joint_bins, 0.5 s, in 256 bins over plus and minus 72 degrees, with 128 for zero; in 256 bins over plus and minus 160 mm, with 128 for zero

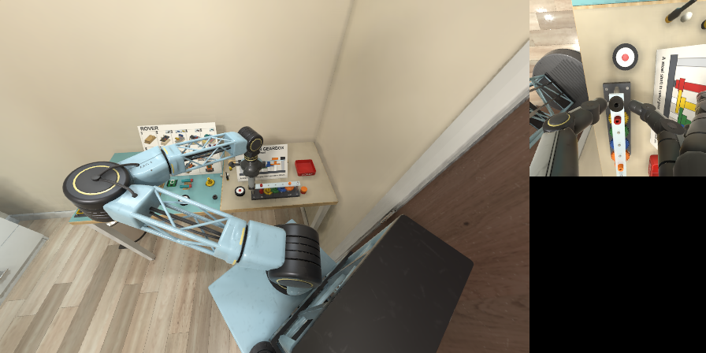R joints -44 72 -90 135 -103 -78 130, 475 -153 906, 0 1 -100, 77 -64 0, 35, tips 0 -31 176, 30 125 157, 0 28 178, -30 124 157. Torso joints 480. Base. Camera 0 155 1627, 50 -41 -77, -63 -78 0

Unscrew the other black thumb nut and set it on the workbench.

128 134 125 128 130 122 189 60 128 128 128 128 128 128 128 128 128 128 128 128 128 128 128 128
